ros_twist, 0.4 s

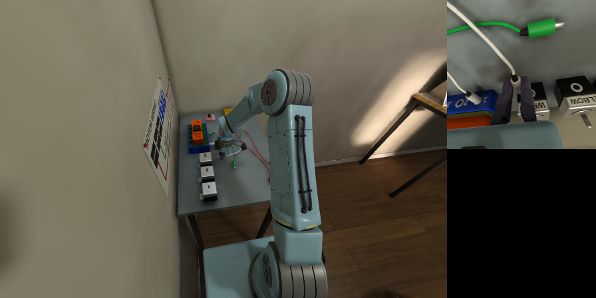R 559 83 41, 1 16 -99, -100 1 0, 13. Base. Camera 19 171 658, 68 -12 -72, -18 -98 0

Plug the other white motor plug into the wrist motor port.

twist: {linear: {x: -0.029, y: 0.047, z: -0.013}, angular: {x: 0.01, y: 0.00, z: -0.02}}
gripper: {position: 0.000}
cmd_vel: {linear: {x: 0.000, y: 0.000}, angular: {z: 0.000}}
